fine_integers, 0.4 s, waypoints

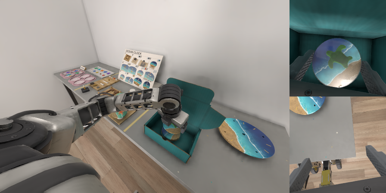R 343 -300 267, 17 0 -98, 0 -100 0, 104. L 423 96 85, 36 -9 -93, -24 -97 0, 89. Base. Camera 113 48 449, 67 44 -59, 55 -83 0
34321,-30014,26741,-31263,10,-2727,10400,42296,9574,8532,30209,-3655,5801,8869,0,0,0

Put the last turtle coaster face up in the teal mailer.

34321,-30015,26736,-31264,14,-2723,10400,42328,9579,4346,30165,-3491,5892,7044,5,-1,-1
